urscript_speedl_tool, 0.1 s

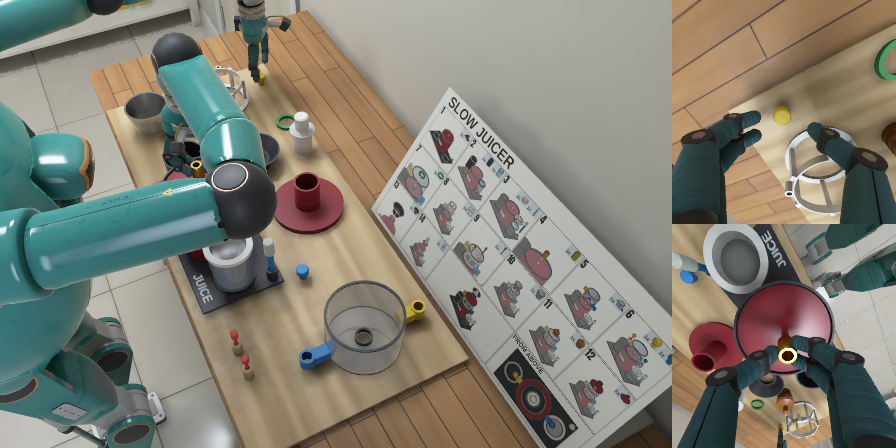R -246 808 791, -4 100 4, -100 -5 6, 10, tips 0 -13 146, 12 15 146, -12 14 147. L -189 942 1248, -1 100 2, -5 2 -100, 51, tips 0 35 145, 12 -33 146, -12 -33 147. Base. Camera 1007, 0 78 63, 100 0 0

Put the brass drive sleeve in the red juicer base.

speedl(in_tool([-0.002, -0.003, 0.031, 0.00, 0.00, 0.00]), a=5) # right
rq_move(255) # right
set_thumb([0.000, 0.000, 0.000]) # right
set_index([0.000, 0.000, 0.000]) # right
set_middle([0.000, 0.000, 0.000]) # right
speedl(in_tool([0.000, 0.000, 0.000, 0.00, 0.00, 0.00]), a=5) # left
rq_move(152) # left
set_thumb([0.000, 0.000, 0.000]) # left
set_index([0.000, 0.000, 0.000]) # left
set_middle([0.000, 0.000, 0.000]) # left
set_base([0.000, 0.000, 0.00])
